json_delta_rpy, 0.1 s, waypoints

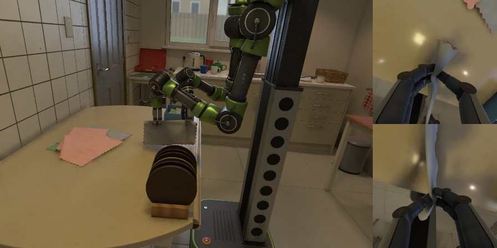R 317 0 920, 0 0 -100, 37 -93 0, 0, tips 0 -10 146, 12 4 147, -12 5 147. L 466 56 920, 0 0 -100, 36 -93 0, 0, tips 0 8 145, 12 -5 146, -12 -6 146. Base. Camera 279 1116 1342, 3 -93 -36, -100 -6 6

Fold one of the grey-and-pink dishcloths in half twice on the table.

{"right": {"position": {"x": -0.4, "y": -0.7, "z": 0.0}, "rotation": {"roll": -0.2, "pitch": 0.3, "yaw": 0.6}, "grip": 0.01, "thumb": {"thumb_x": 0.0, "thumb_y": 24.8, "thumb_z": -13.6}, "index": {"index_x": 0.0, "index_y": -18.9, "index_z": -9.7}, "middle": {"middle_x": 0.0, "middle_y": -20.2, "middle_z": -10.5}}, "left": {"position": {"x": 1.1, "y": 0.6, "z": -0.5}, "thumb": {"thumb_x": 0.0, "thumb_y": -22.8, "thumb_z": -12.8}, "index": {"index_x": 0.0, "index_y": 18.3, "index_z": -9.7}, "middle": {"middle_x": 0.0, "middle_y": 18.2, "middle_z": -9.4}}, "base": {"forward": 0.8, "left": -0.1, "turn_left": 0.0}}
